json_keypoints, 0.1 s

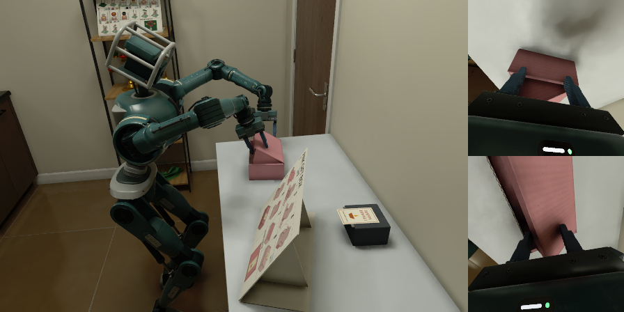R 477 -22 123, 35 0 -94, 94 -3 35, 54. L 510 155 83, 0 -41 -91, 100 -1 0, 75. Base. Camera 458 -1341 826, -6 87 -49, 100 4 -5
{"right": {"points": [435.1, -21.7, 235.5, 442.6, -20.9, 110.1, 511.9, -23.5, 136.2]}, "left": {"points": [510.3, 203.8, 192.6, 557.4, 154.1, 83.1, 462.1, 155.2, 83.1]}, "base": [0.0, 0.0, 0.000]}

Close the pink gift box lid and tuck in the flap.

{"right": {"points": [434.6, -22.5, 223.8, 438.7, -21.6, 97.2, 514.6, -24.5, 125.6]}, "left": {"points": [510.0, 203.0, 188.1, 557.4, 154.0, 78.4, 462.1, 155.2, 78.2]}, "base": [0.0, -0.1, 0.000]}
